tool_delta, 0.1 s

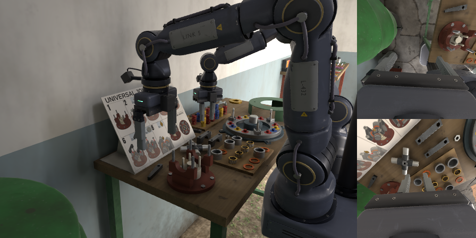R 119 370 1063, 1 100 0, 91 0 40, 34. L -52 277 644, 1 100 0, 57 0 82, 110. Base. Camera 1375, 0 34 94, 100 -1 0

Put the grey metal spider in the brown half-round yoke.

R507465549501501518500 L499497502500500500500 B500500500
